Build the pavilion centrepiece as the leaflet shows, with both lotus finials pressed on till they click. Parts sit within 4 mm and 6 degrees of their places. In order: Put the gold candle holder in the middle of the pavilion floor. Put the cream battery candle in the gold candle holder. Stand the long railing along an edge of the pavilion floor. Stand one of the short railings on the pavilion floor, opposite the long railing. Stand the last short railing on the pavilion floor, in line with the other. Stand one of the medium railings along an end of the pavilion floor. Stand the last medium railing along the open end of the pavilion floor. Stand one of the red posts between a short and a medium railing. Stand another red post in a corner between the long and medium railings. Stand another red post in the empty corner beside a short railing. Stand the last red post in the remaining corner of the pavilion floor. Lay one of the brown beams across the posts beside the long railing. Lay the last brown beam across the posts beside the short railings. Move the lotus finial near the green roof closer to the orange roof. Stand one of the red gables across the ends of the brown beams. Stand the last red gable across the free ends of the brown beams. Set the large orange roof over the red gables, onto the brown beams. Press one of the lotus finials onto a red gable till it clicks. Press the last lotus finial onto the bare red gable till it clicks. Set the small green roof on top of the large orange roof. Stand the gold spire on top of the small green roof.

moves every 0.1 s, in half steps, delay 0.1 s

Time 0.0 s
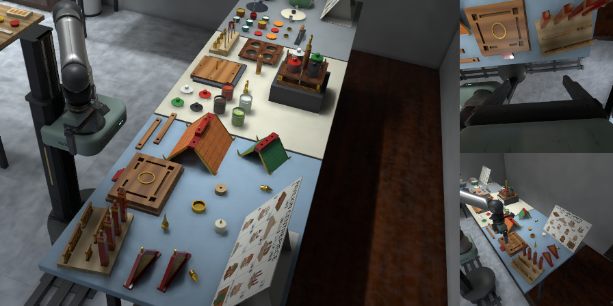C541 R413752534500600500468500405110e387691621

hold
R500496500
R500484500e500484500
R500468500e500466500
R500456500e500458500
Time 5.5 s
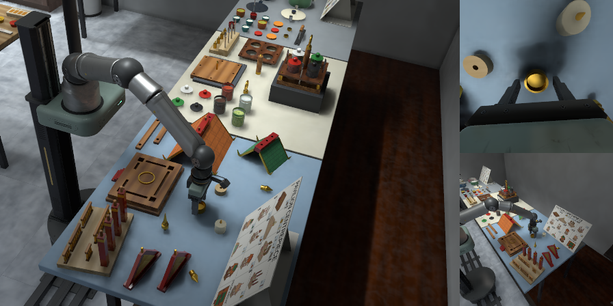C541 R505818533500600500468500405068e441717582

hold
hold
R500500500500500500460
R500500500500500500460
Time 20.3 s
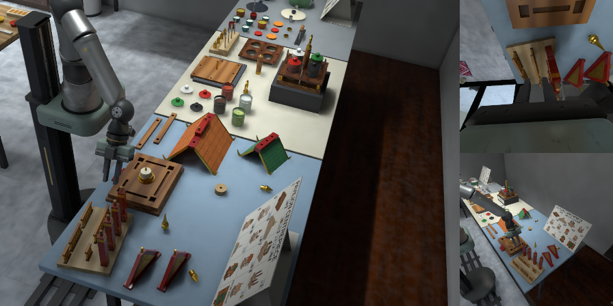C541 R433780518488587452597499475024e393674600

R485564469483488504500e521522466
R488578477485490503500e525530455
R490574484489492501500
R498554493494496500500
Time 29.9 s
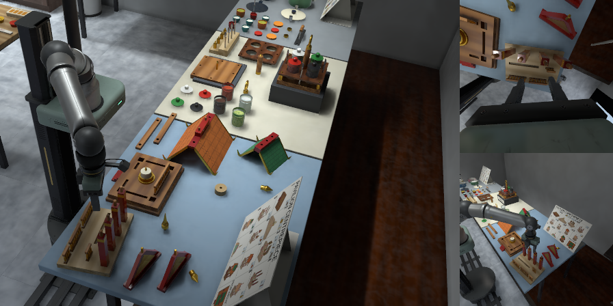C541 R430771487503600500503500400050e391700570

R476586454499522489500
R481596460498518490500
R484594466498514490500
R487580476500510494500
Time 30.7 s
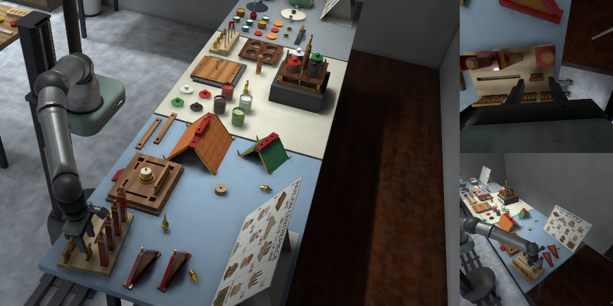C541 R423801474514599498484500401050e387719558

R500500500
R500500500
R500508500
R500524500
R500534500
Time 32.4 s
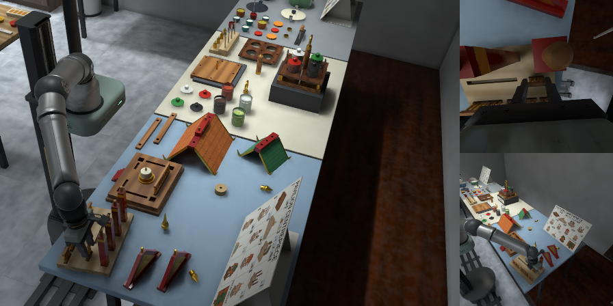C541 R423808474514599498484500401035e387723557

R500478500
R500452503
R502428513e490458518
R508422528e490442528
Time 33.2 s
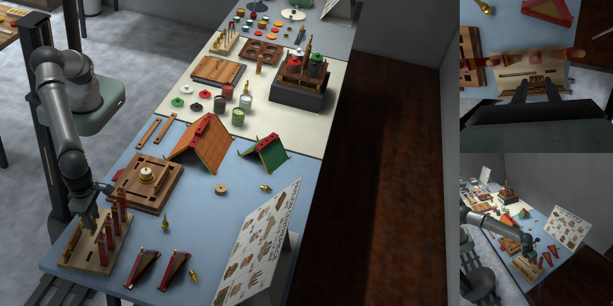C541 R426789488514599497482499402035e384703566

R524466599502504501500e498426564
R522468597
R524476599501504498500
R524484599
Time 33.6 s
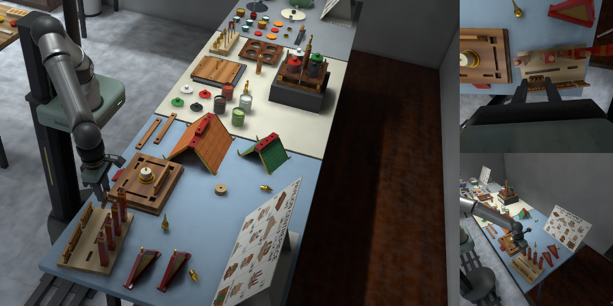C541 R431782510514599496479499402035e383686581

R525500600502504501500
R525514600502504501500
R524522599
R523524600500504500500
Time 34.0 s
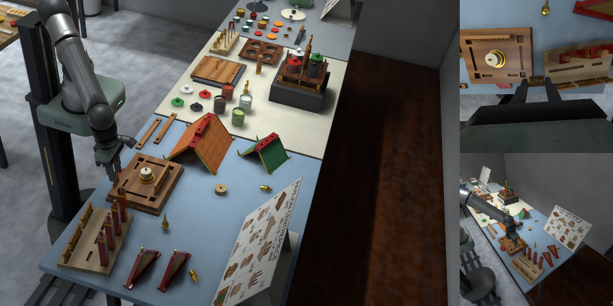C541 R437783532513599496476499403035e385676595

R524526599500504500500
R524526599500504500500
R522526597
R522526597501504498500
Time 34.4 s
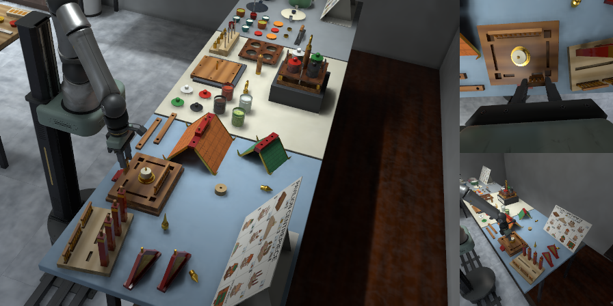C541 R442789554513599495473499404035e389670606

R522526592
R519528579502502501500
R513532550
R505532522500502500500
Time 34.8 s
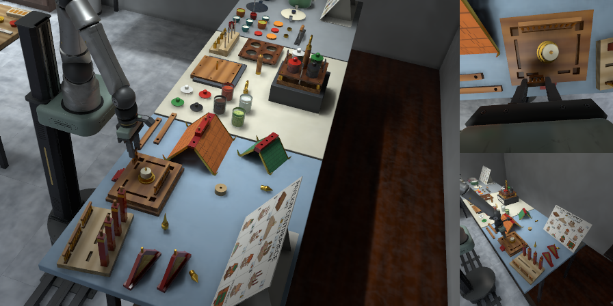C541 R446795573513599495471499404035e393667613

R500520506
hold
hold
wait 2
R500506500
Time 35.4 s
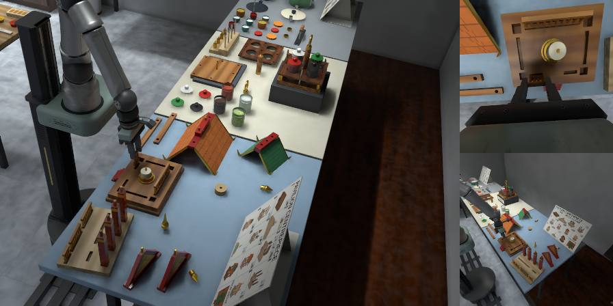C541 R446798574513599495471499404035e395668611

R500514500502500501500
R500518500e503510481
R501516498e503508484
R500518500e507508485
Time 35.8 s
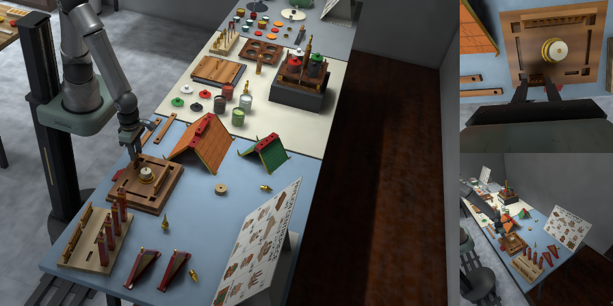C541 R446801574513599496471499404035e396670609

R500520500e509508486
R500514500e506506490
hold
hold
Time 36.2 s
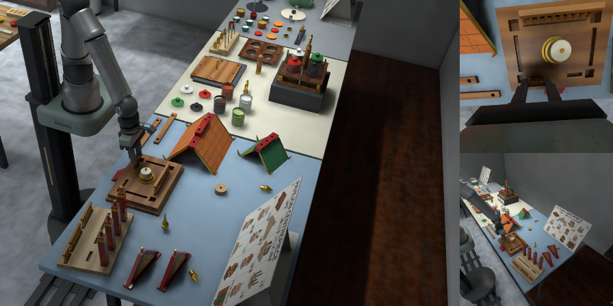C541 R446804574513599495471499404035e397671606

hold
R500500500499500502515
hold
hold
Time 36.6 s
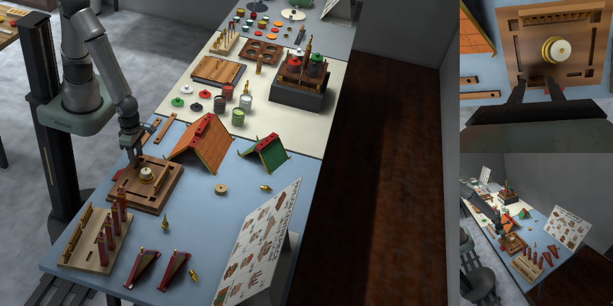C541 R446804574512599495470499404050e397671606

hold
R500488500
R500466500
R495448490501504498500
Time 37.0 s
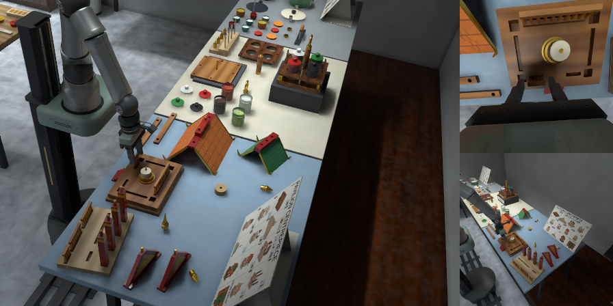C541 R446802574512599495471499404050e397671607

R488442471502512501500
R480456446502520501500
R474480426502528501500
R466500413503534503474
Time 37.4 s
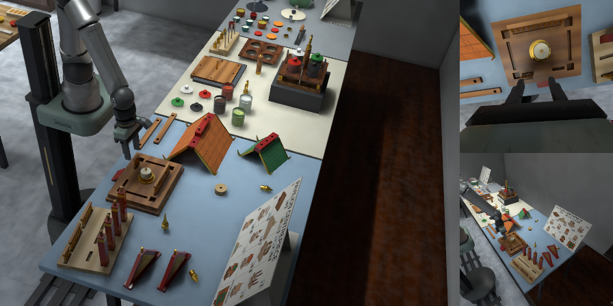C541 R443792566511599494460499408050e392668613

R464504409503536503500
R466504411503536503500
R466504411502536504500
R466504411500536503500e496526452
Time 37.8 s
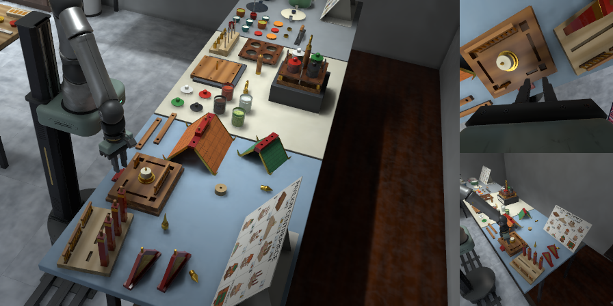C541 R436792546508600495437501423024e392672604

R466502411500534503500
R464502412502536501500
R467504412502534501500
R467504412502534504500
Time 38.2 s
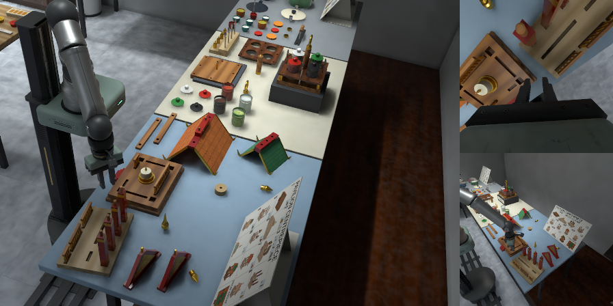C541 R428793526504600495418500443024e391677593

R466504411503536503500
R467506412502536501500
R464508412502536501500
R467508412503536500500
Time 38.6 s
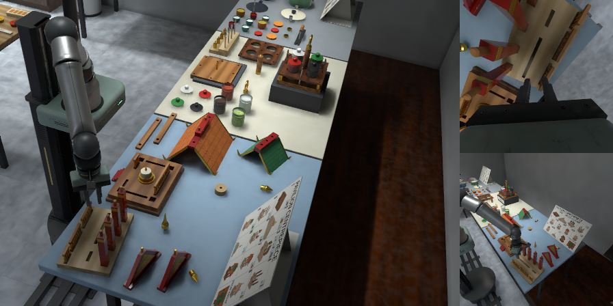C541 R421794507501600496406500467024e393686582

R467508412503534500500
R464508412502534501500
R467510412502536501500e494572445
R469512413503534500500
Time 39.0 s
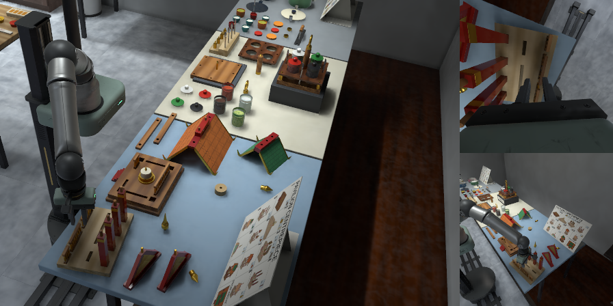C541 R413796487500600498400500493024e393699570

R466514416503532500500
R476520435500526500500
R487528466500514500500
R496522486
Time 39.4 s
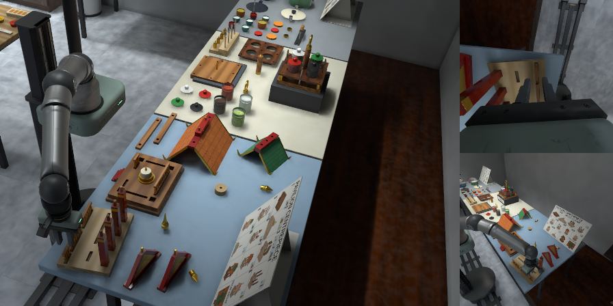C541 R407800472500600501401500515024e393718559

R500510494497502500500
hold
hold
hold
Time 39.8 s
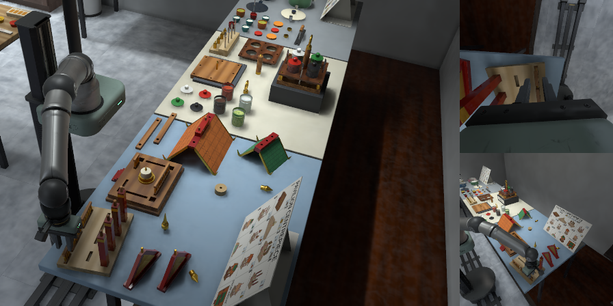C541 R407802471500600500401500516024e393721557

R500516500
R502530501
R502532501
R500524500
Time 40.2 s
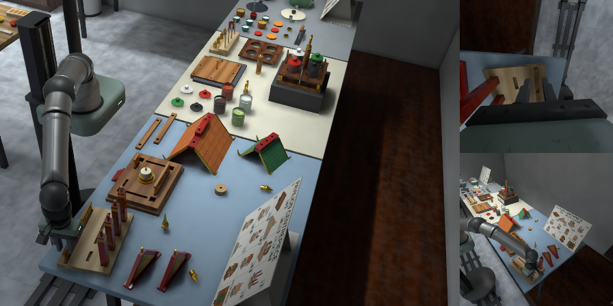C541 R407806471500600500401500516024e393723557

R499516502
R500510500
R500504500
hold
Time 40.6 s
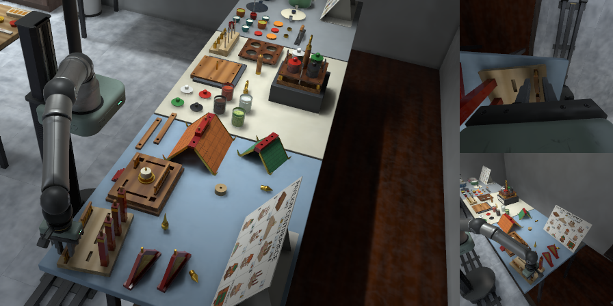C541 R407809471500600500401500516024e393724556

hold
R500500500500500500476
hold
hold
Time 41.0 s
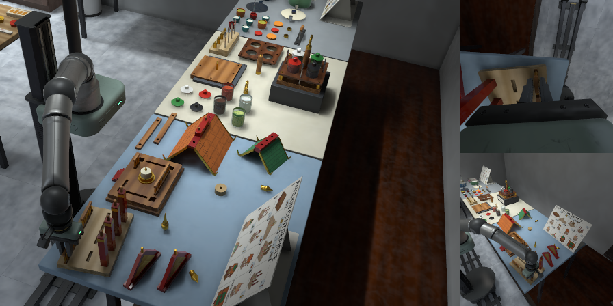C541 R407809471500600500401500516007e393724556

hold
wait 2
R500476500
R500450500
R500422500
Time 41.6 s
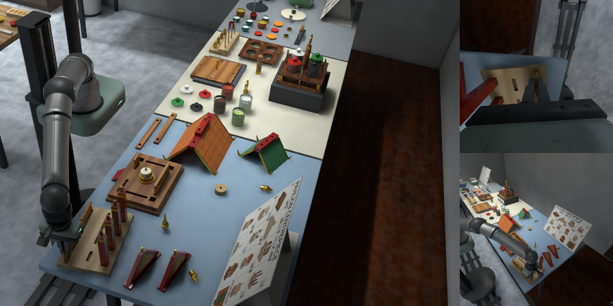C541 R407806471500600500401500516007e393723557

R502410501
R509412518
R515430539502502501500
R525464566502504501500
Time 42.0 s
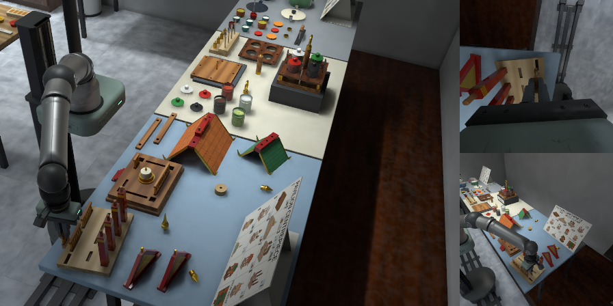C541 R408788473500600499401500516007e393715560

R536498588501504498500
R539512599501504498500
R541512600500506500500
R539514599e509440557
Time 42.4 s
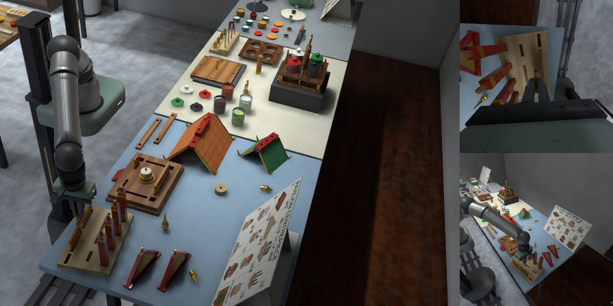C541 R416787493500600500402500520007e395696573

R539514599502504501500
R538514598503506500500
R539512599
R539512599500504500500
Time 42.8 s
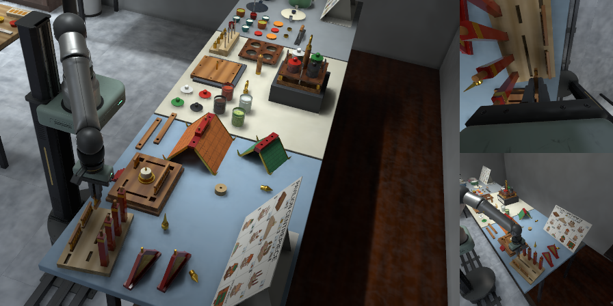C541 R424790514500600500403500523007e398684585

R539512599500506500500
R539514599
R539514596501504498500
R537516592500504500500
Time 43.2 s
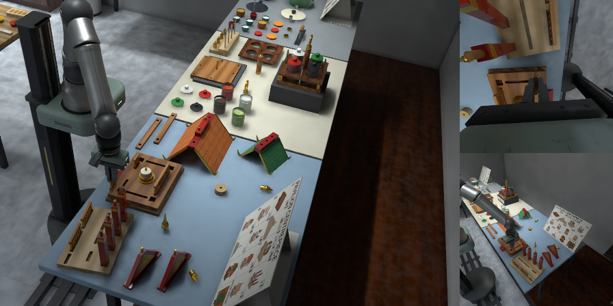C541 R433793536500600500404500526007e401677597

R532518582502504501500
R521526552e508498509
R509530523e505506491
R502520507
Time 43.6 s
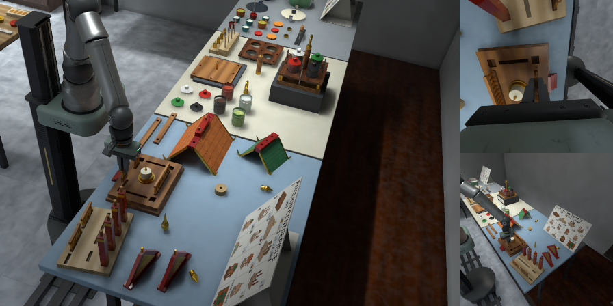C541 R439798551500600500404500529007e404674604

hold
hold
hold
R500508500
R500514500501502498500
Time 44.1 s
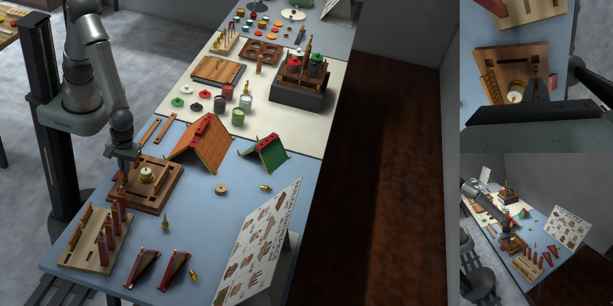C541 R439799551500600500404500529007e405674603

R501516498
R501516498
R500518500
R500520500
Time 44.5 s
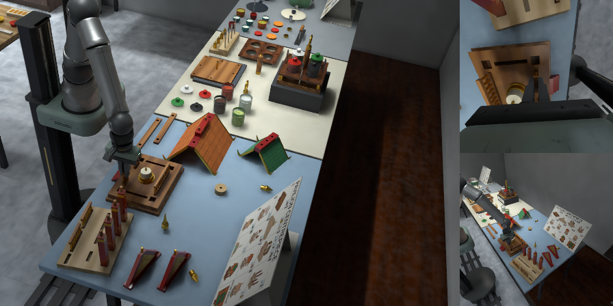C541 R439803551501600501404500530007e406676601

R500514500
hold
hold
R500502500500500500515
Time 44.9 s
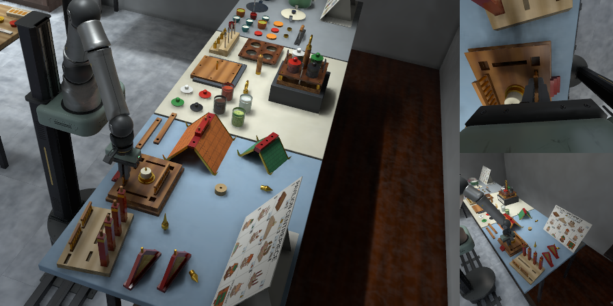C541 R439805551501600500404500530007e406677599

hold
hold
hold
R499488502
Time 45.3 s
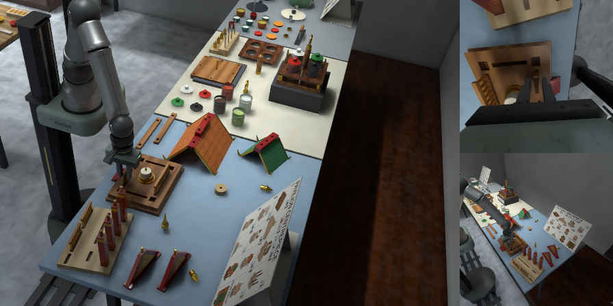C541 R439805551501600500404500530022e407677599

R500466500
R497442495
R490426487500498500500
R477440465500496500500
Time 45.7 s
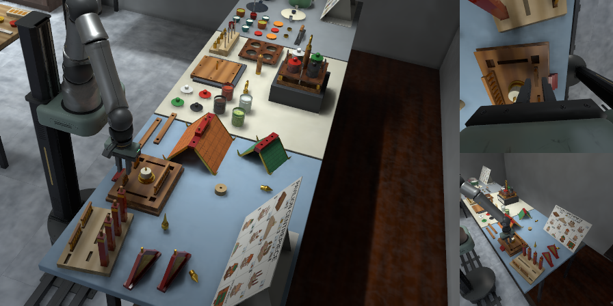C541 R439796551501600500404500529022e404674603

R459480437500494500500
R449510415502492501503
R444518411502492501500
R445518414500492500500e478532442
